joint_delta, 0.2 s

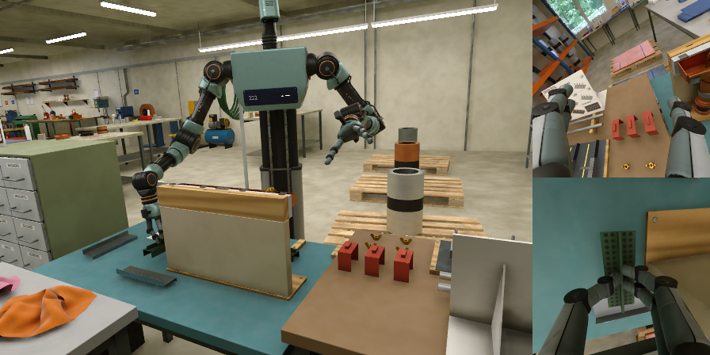R joints 8 27 64 38 -72 -83, 456 -417 90, 10 16 -98, 36 91 18, 0, tips 0 -7 145, 12 8 146, -12 7 146. L joints -15 35 130 17 -43 76, 537 287 426, 91 -14 -39, -34 -79 -52, 126, tips 0 75 145, 12 -74 147, -12 -74 147. Torso joints 877. Base. Camera 1656 213 614, -96 -16 -23, -15 99 -6

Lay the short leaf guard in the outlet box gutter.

R457553575551561621500t500523487i500481490m500481490 B500500500
